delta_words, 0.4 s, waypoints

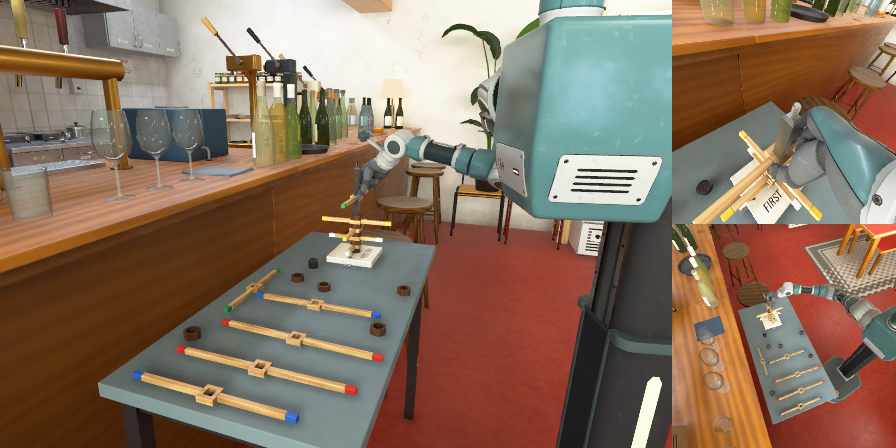R 71 270 1286, -43 90 -5, -15 -2 99, 22, tips 15 21 125, 15 72 126, 7 44 64, -10 42 57, -22 42 52. Base. Camera 1215, 0 28 96, 100 -1 0

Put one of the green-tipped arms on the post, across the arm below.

R down 47 tipaway 0 close 15t500502500i500498500m500500500r499500499l501499500 B500500500
